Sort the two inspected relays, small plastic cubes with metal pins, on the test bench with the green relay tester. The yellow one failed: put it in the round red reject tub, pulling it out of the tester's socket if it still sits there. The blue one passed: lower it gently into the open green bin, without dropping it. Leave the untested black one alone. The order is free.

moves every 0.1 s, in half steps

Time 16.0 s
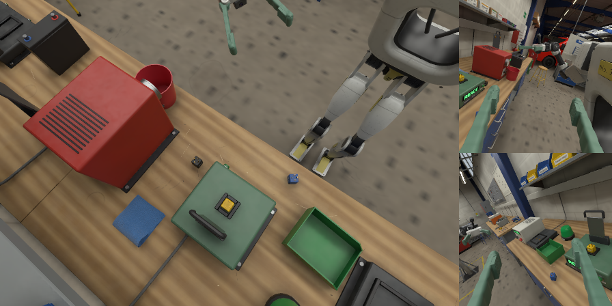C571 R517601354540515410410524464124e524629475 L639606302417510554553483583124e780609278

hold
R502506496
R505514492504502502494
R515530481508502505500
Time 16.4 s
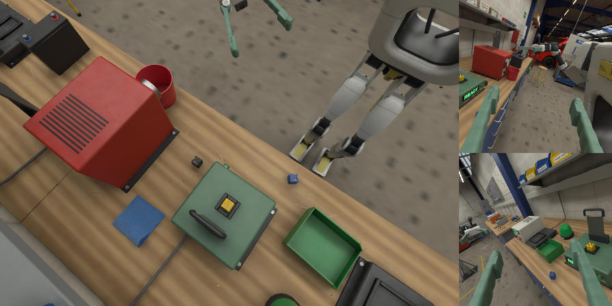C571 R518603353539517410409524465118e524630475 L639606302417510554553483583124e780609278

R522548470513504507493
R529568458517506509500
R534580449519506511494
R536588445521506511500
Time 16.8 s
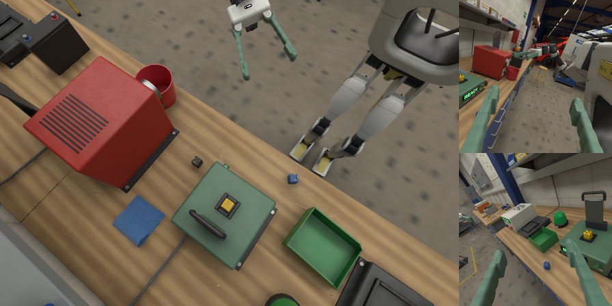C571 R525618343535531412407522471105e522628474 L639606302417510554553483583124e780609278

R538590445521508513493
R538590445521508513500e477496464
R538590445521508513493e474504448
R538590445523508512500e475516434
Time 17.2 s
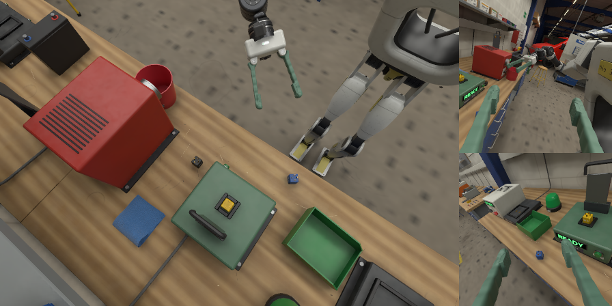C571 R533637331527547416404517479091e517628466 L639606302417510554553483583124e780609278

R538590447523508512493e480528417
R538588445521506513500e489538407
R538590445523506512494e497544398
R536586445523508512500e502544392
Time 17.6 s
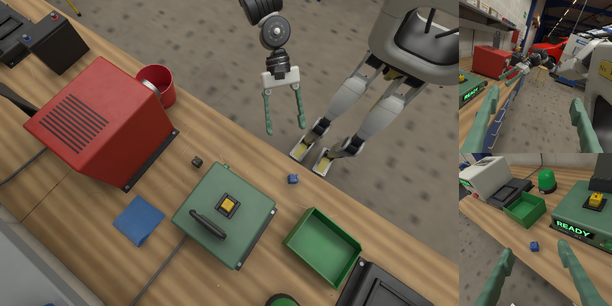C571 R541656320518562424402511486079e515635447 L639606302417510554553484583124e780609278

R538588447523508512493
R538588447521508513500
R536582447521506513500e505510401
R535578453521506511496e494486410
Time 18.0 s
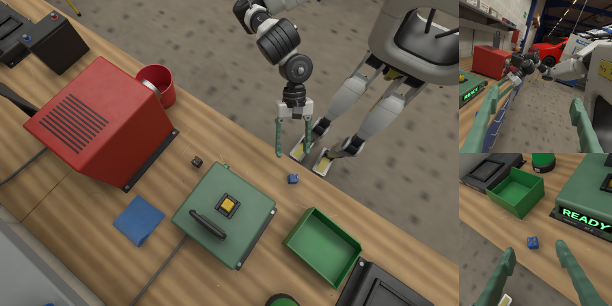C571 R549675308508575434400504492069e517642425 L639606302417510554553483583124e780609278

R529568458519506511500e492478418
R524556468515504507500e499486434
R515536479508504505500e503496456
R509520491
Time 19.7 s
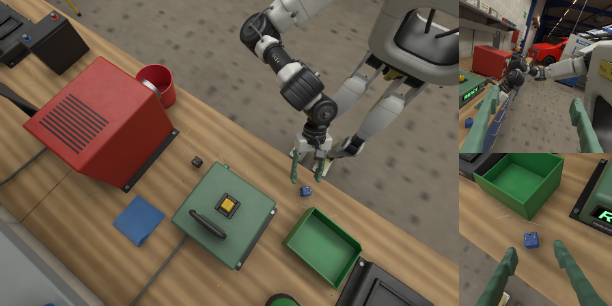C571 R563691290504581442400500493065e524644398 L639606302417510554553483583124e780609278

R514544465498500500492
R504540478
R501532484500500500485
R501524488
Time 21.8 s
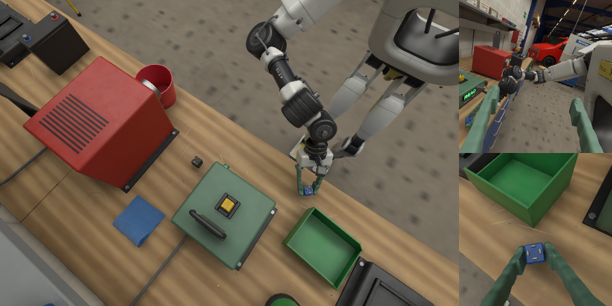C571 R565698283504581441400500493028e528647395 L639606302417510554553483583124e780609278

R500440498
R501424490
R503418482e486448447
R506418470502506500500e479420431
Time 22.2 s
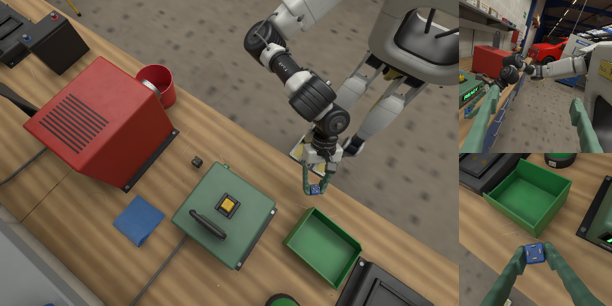C571 R565682280504581441400500494028e526640388 L639606302417510555553483583124e780609278

R505420456502514500500e478398419
R508430437502522500500e493388406
R510442421502526500500e513388401
R512466409500528500500e539412403
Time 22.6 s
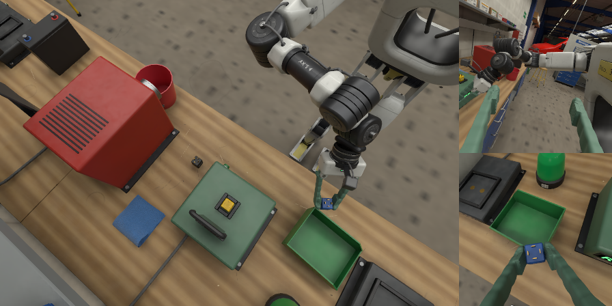C571 R567668266494581442401500510028e525617369 L639606302417510555553483583124e780609278

R511488401500530500500e564448411
R513510401498528500500
R513524405498524502500
R512534419498520502500
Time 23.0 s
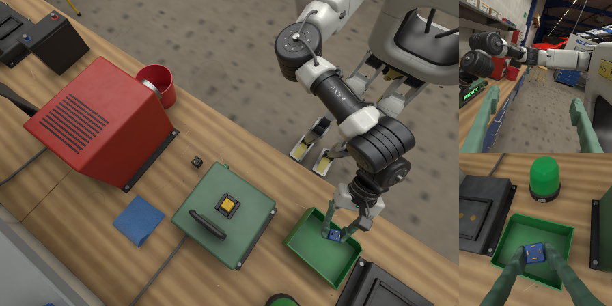C571 R570671245483582445404500529028e540610351 L639606302417510554553483583124e780609278

R509530433498518500500
R507524455498512500500
R504516474498506500500
R501510490498502500500
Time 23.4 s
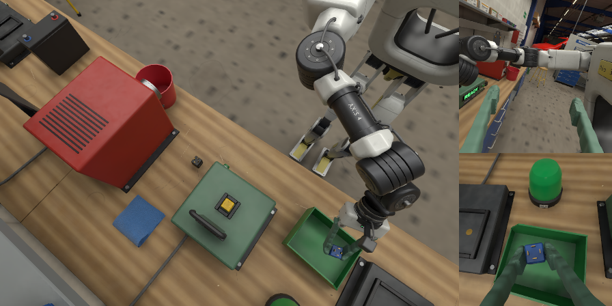C571 R571675236478581446407500536028e551609344 L639606302417510554553483583124e780609278

hold
hold
hold
R502510498
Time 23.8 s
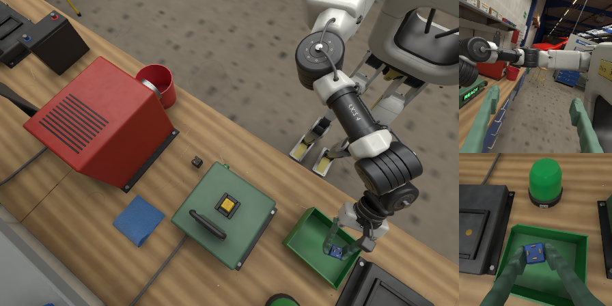C571 R571675236478581445407500536028e551609344 L639606302417510554553483583124e780609278

R500522496
R499540492
R499556490
R497568488
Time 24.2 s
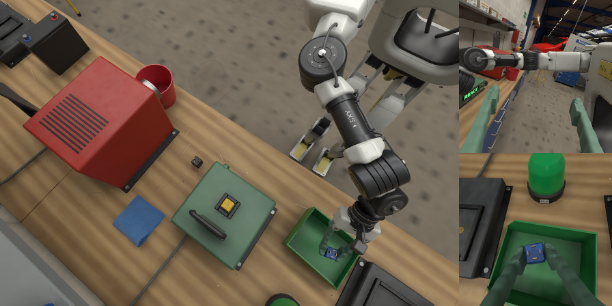C571 R571685234478581446407500537028e554612344 L639606302417510554553483583124e780609278

R497570488
R497560490
R499546492
R498532494
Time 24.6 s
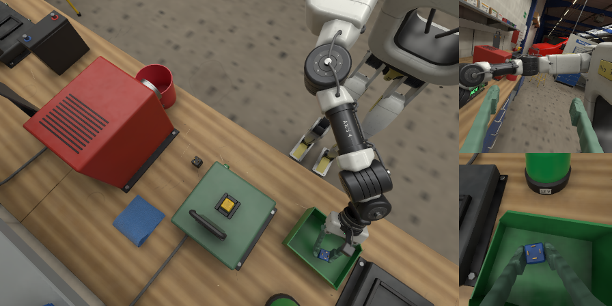C571 R570697232478581445407500537028e558617344 L639606302417510554553483583124e780609278

R498522496
R500516496
R500514498500500500525
hold
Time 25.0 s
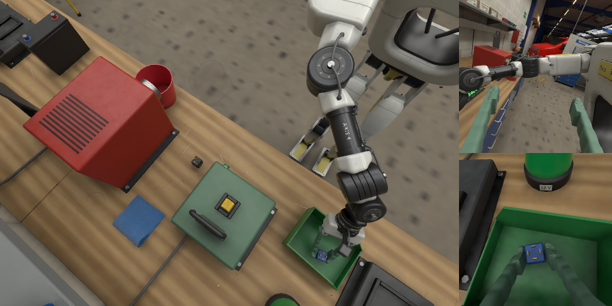C571 R570701232479581445407500536030e560619343 L639606302417510554553483583124e780609278

R500504500
hold
hold
hold
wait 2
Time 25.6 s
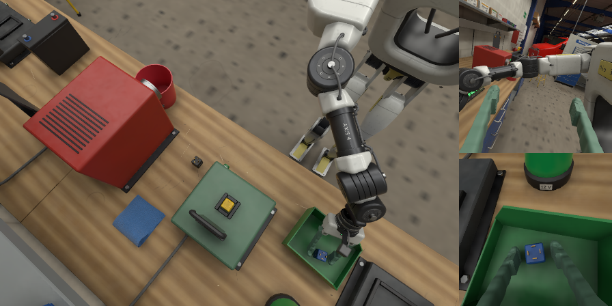C571 R570701232479581445407500536053e560619343 L639606302417510554553483583124e780609278

R500488502
R500474504
R503450510
R505430514
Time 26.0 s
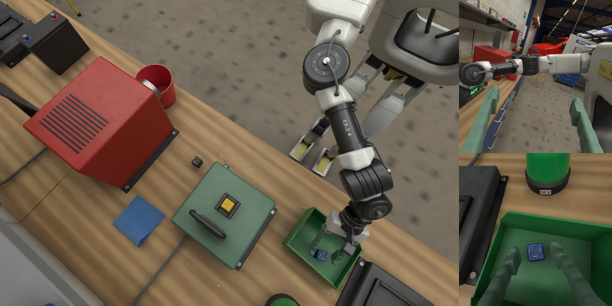C571 R570693233479581445407500536053e557617344 L639606302417510555553483583124e780609278

R501410518
R494404525500502500503
R470414534500504500503
R445434542500506500500
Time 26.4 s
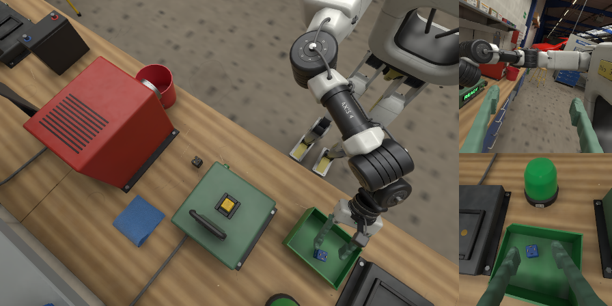C571 R567675239478580445407500538056e548611346 L640606302417510555553483583124e780609278

R419456548500510500500
R405472549500510500500
R401480551500510500500
R402482553500510500504
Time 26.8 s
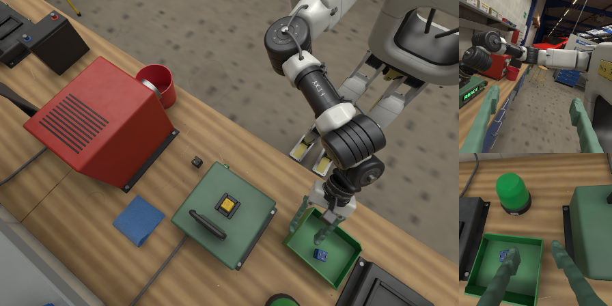C571 R547668250474580446410501545059e534609355 L639606302417510554553483583124e780609278

R402482553500510502500
R401482551500510502500
R401480551500510502500
R401482551500510500504
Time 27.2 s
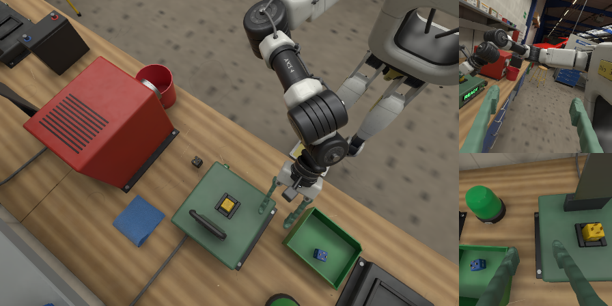C571 R526664261469579447414500551063e522608367 L639606302417510554553483583124e780609278

R401482551498510500500
R403482551498510500500
R413484546498510502500
R428486537500508502500
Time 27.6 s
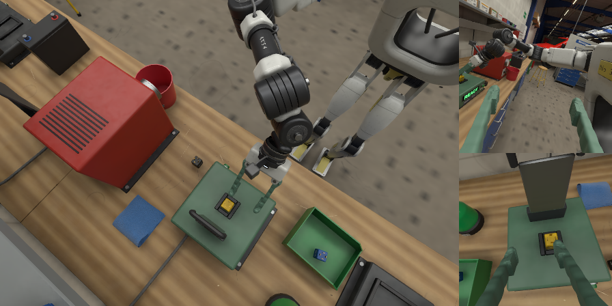C571 R506661272465578448418500557064e513606380 L639606302417510554553483583124e780609278

R450490526
R469494516500502500500
R486498507
R496500502
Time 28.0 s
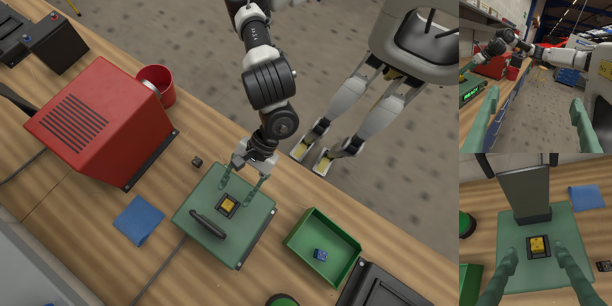C571 R501660275464578449418500558064e510605385 L639606302417510555553483583124e780609278

hold
hold
R498510496
R495522492
R491542485
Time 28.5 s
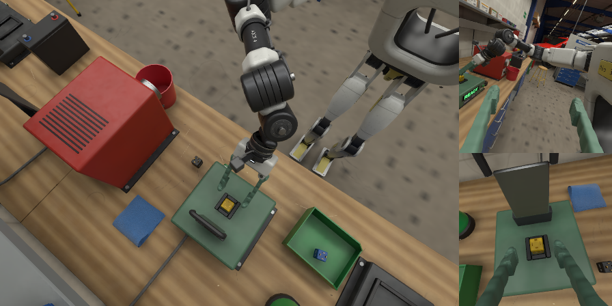C571 R500662274464578449419500558064e510606384 L639606302417510554553483583124e780609278

R486552477500500500495
R486550477
R489540481498500500486
R491530487
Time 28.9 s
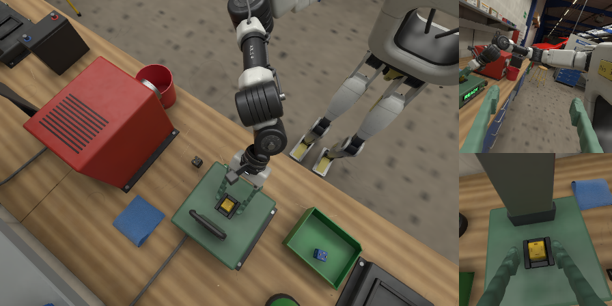C571 R497672269464579450419500558052e513610382 L639606302417510554553483583124e780609278

R493522490
hold
hold
R500500500
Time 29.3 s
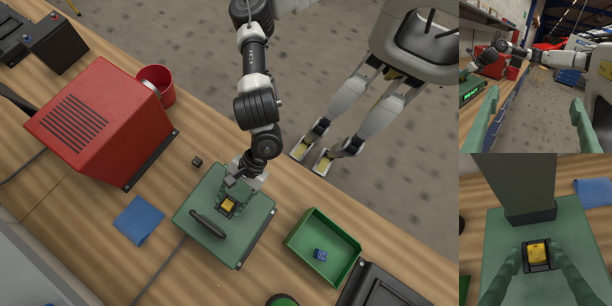C571 R496675268464578449419500558050e513611382 L639606302417510554553483583124e780609278

R500502500500500500460
R500500500500500500460
R500500500500500500460
R500500500500500500460
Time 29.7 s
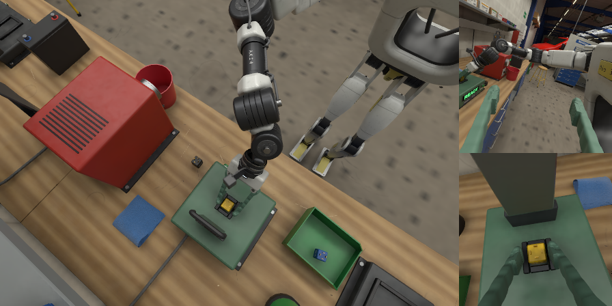C571 R496675268464578449419500558038e513611382 L639606302417510554553483583124e780609278

R500500500500500500462
R504500498500500500500
hold
hold
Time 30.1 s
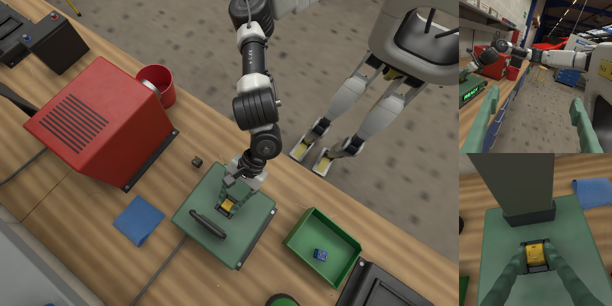C571 R496675268464578449419500558028e513611382 L639606302417510554553483583124e780609278

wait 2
R506492498
R506484498
R506474498
R506464498
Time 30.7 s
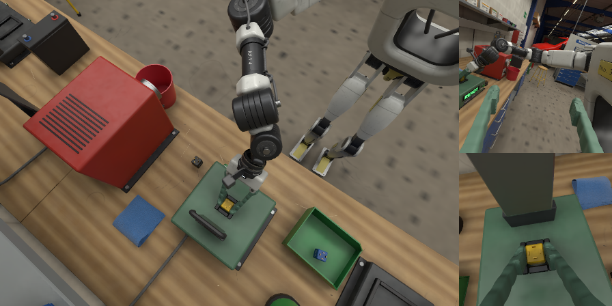C571 R496675268464579450419500558028e513611382 L639607301417510555553483583124e780609278

R506452498
R506442498
R504444500
R502474506
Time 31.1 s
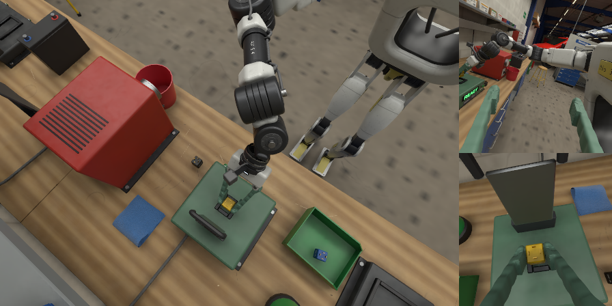C571 R497665269464578449419500558028e513607381 L640606302417510555553484583124e780609278

R498484500
R496484498
R500492500
hold
